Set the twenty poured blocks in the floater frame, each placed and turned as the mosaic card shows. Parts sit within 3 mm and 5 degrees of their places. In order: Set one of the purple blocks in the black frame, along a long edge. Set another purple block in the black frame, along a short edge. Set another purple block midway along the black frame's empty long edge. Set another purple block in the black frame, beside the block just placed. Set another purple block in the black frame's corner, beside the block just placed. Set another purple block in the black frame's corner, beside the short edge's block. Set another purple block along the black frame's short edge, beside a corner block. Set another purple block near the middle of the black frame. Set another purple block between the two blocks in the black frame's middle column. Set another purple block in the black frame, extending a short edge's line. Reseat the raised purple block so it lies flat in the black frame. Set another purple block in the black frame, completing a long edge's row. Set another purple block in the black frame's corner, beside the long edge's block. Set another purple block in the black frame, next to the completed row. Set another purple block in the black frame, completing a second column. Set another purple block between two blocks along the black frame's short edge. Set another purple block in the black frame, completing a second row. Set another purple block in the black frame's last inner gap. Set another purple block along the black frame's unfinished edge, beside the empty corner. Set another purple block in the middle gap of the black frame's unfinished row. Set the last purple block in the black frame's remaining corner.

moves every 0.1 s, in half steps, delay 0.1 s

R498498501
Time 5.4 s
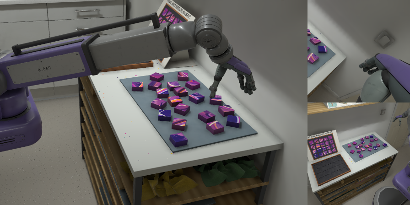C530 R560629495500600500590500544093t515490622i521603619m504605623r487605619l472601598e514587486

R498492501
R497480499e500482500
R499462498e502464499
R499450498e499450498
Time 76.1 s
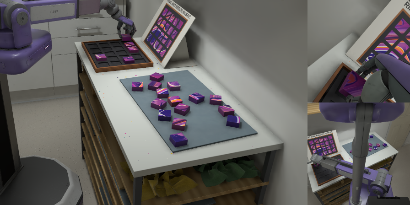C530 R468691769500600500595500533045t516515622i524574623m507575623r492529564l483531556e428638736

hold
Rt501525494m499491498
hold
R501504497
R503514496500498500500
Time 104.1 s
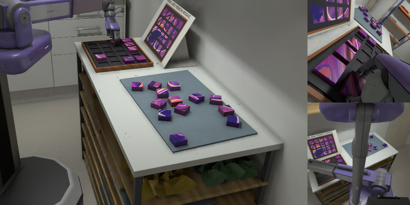C530 R452698763500600500535500406045t515514622i524573623m506574623r492528564l483531557e427644765

R501504497t501507499i499496499m500497499r500500499
Rt500499500i500501500m500501500r500500501
Rr499500500
Rt500499500i500501500m500501500r500500499
Rt500499500r500500499
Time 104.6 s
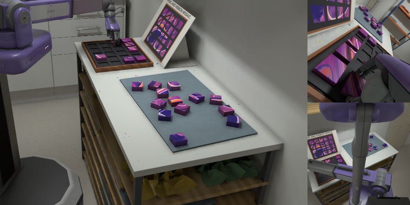C530 R452698763500600500535500406049t515512623i524576623m506576623r492528565l483531557e427644765

R499494498t500497500i500503500m500503500
R500486500t500494499i500508500m500508500r500500503l500500503
R500472500i500509500m500509500r500500505l499500504
R502462495t500499500r499502508l499500509
R510464481t500502500r499501506l500499507
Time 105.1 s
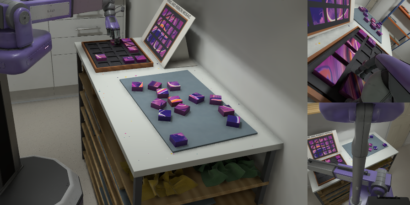C530 R452695763500600500535500406062t515506622i524583623m507583623r493528569l483531560e427640765

R522468465500498500500t500503500r499503507l500501509
R541476438500496500500
R557480413500494500500r500501502
R568486396500492500500r500501501
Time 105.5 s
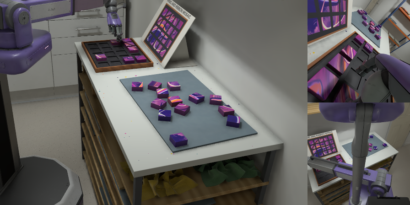C530 R458689754499600500537500407061t515509622i524585623m507585623r491531577l482532569e433636754

R573490388499492498500
R576494385499492498500
R575498387499492498500
R575498387499492498500
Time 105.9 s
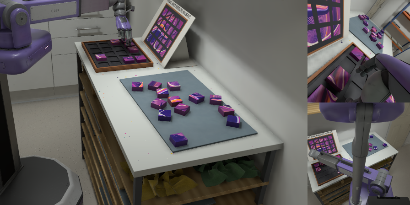C530 R473687732499600500542500409061t515510622i524585623m506585623r492532578l482532570e444635733

R574498386499492498500
R574498386499492498500
R576498385499490498500
R575498387499490498500
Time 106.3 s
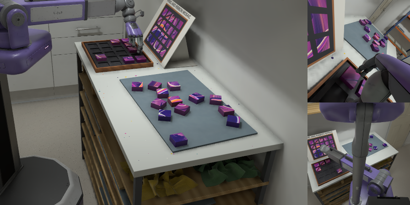C530 R489687709499600500547500412061t515510622i524585623m506585623r492532578l482532570e455635713

R576500385499492498500
R576500385499492498500
R576498385499492498500
R575498387501492497500
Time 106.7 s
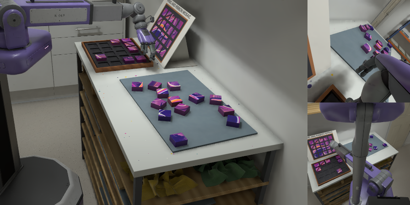C530 R504688687499600500553501415061t515510622i524585623m506585623r492532578l482532570e466635693

R576498387501492497500
R575498387499492498500
R575498387499492498500
R575498387499492498500
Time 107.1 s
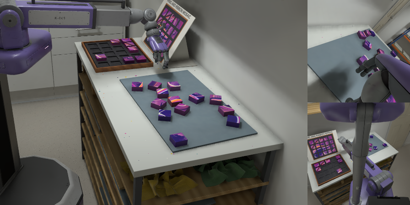C530 R520687664499600500558501418061t515510622i524585623m506585623r492532578l482532570e479635673

R576498385499492498500
R576498385499492498500
R575498387499492498500
R574500390499492498500
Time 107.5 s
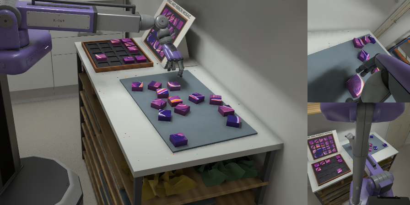C530 R535687641499600500562501422061t515510622i524585623m506585623r492532578l482532570e492635653

R571504394498492497500
R565508400500492496500
R557512413501494497500
R546516431499494498500
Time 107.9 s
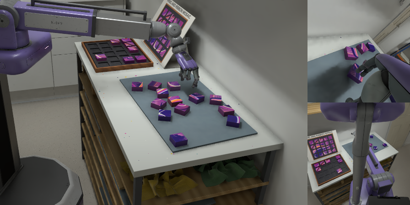C530 R549689621500600500567500425061t515510622i524585623m506585623r492532578l482532570e504636635

R532518450499496498500
R519516469
R509514483
R503506494
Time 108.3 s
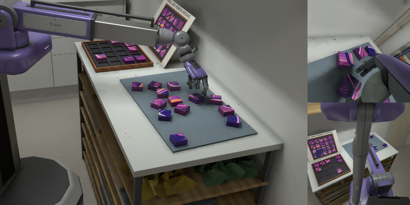C530 R556693612500600500568500427061t515510622i524585623m506585623r492532578l482532570e509640629

hold
hold
R497498499
hold
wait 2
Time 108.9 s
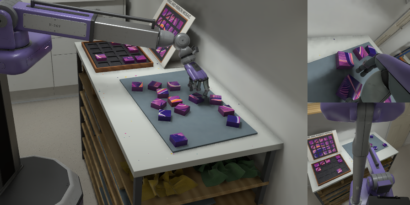C530 R556694611500600500568500427061t515510622i524585623m506585623r492532578l482532570e509640629

R496496500
hold
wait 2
R496520497t500503500i500496500m500496500
R495538496500498500500t500504500i500494500m500495500
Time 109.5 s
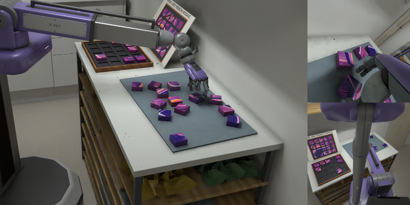C530 R556694611500600500568500427060t515510622i524585623m506585623r492532578l482532570e509641629

R496532497t500504500m500495500
Rt500503500i500495500m500495500
Rt500503500i500495500m500494500
Ri500495500m500494500
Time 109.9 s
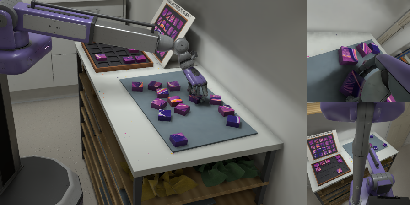C530 R555699611500600500569500427050t515514622i524578623m506579623r492532578l482532570e508645629

Rt499498500i500498500m500494500
Rt500508499i499497500m500496499r500499499
Rt501518497i499494499m500494498r500499496l501500497
Rt502526495i499489499m499491497l501499496
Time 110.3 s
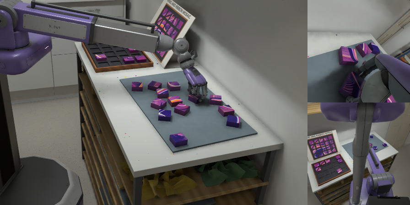C530 R555699611500600500569500427046t515514622i524576623m507575623r492531578l482532569e509645629

Rt502523495m499489497r500499496l502499496
Rt501524494i499486498m499486496r500499496l502499496
Rr500499496l501500496
R499492498r500499496l501499496
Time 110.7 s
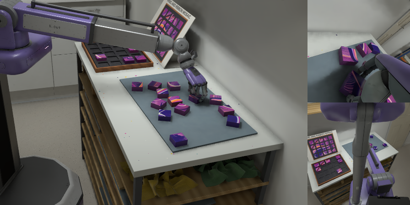C530 R555699611500600500569500427045t515516622i524575623m506575623r492530573l484531564e508645629

R499480498r500499496l501499496
R497462499t502524494m500488496r500499496l501500497
R496442497
R496444497i499488498r500499496l500501498
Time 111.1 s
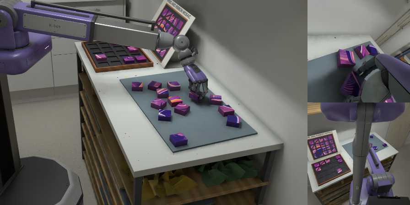C530 R555693611500600500569500427045t515515622i524575623m506575623r492529569l484530559e508639629

R499466498
Rr500500496l500500498
hold
hold
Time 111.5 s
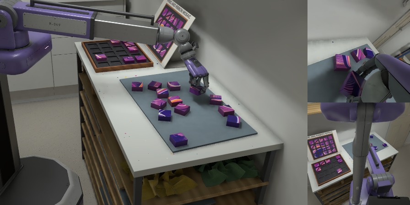C530 R556689611500600500569500427045t515515622i524575623m506575623r492529566l483531557e509636629

R485490510500492500500r500500497
R472484527500482500500
R449482551500466500500
R433486569500452500500
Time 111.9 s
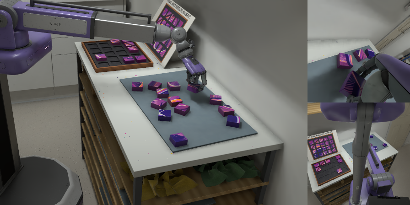C530 R551687617500600500577500437045t515515622i524575623m506575623r492528564l483531556e501634631

R419488581502442499500
R414492589502440499500
R412496593502436499500
R412498593501436502500
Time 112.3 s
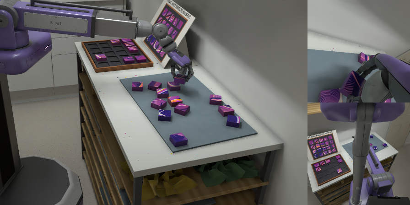C530 R534685634501600499596499473045t515515622i524575623m506575623r492528564l483530556e481633637

R412498593501436502500
R412498593503438501500
R412498593503436501500
R412498593503436501500
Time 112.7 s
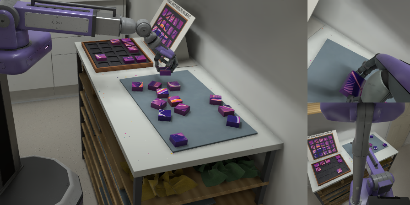C530 R516685653501600499599500517045t515515622i524575623m506575623r492528564l483530556e464633642

R414498592503436501500
R414498592501438502500
R412500593501436502500
R414500592502436503500
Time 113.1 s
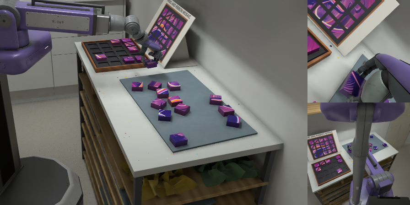C530 R499685672501600499582500557045t515515622i524575623m506575623r492528564l483530556e453633649

R414500592504436503500
R414498592503436501500
R414498592501436502500
R414498592501436502500t503524494m499488497
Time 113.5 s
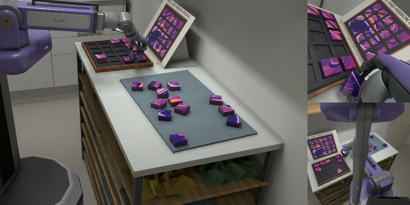C530 R482685691501600499549500587045t515515622i524575623m506575623r492528564l483530556e446632658

R413500594502436503500
R413500594502436503500
R414502592502438503500
R418504587502440503500
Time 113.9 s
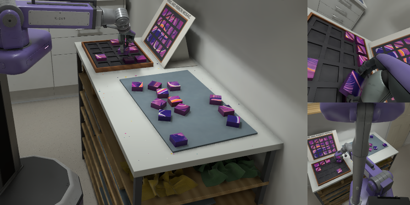C530 R464685710501600499508501600045t516516622i524575623m506575623r492528564l483530556e442632671

R425510579501446502500
R434512571501452502500
R448516554501462502500
R461516540502470503500
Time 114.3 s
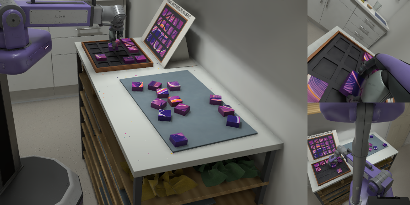C530 R451688724501600499474501597045t516516622i524575623m506575623r492528564l483530556e440635685

R475516525502482503500
R487512514501490502500
R496508505
hold
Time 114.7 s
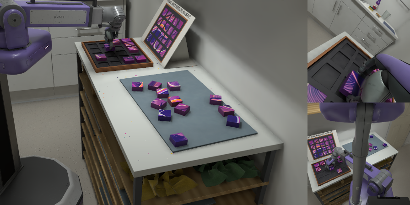C530 R447691728500600500465500594045t516516622i524575623m506575623r492528564l483530556e440637689

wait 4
R501498497
Rt501524494i499487498m500488497
hold
hold
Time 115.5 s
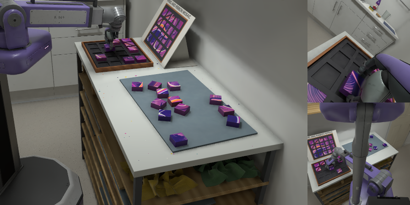C530 R447691728500600500465500594045t516516622i524575623m506575623r492528564l483530556e440637689

R500510500500498500500
R500520500500494500500
R502522499
R501518497
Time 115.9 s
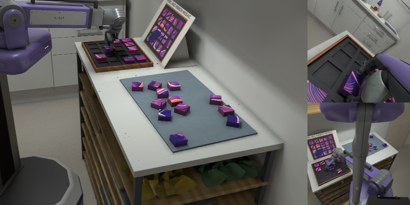C530 R448694728500600500463500593045t515516622i524575623m506575623r492528564l483530556e441640689

R499516498
R499512498
R499506498
hold
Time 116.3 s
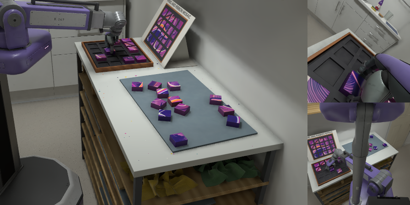C530 R448697728500600500463500593045t515516622i524575623m506575623r492528564l483530556e441642689

hold
R499502498t501518496i499490499m500491498
R499504498t500506499i500497500m500497499r500500499
R499504498t500499500i500501500m500501500r500500501
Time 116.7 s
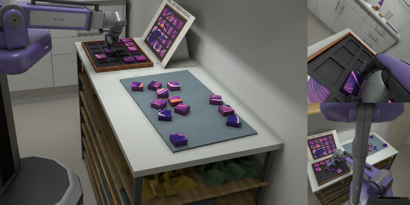C530 R448698728500600500463500593045t515515622i524576623m506576623r492528564l483530556e441643689

Rr499500500
Rt500499500i500501500m500501500r500500499
R499498498t500499500r500500499
R499492498t500497500i500503500m500503500
R499486498t500494500i500507500m500508500r500500503l500500502
R499472498r500500505l499500508
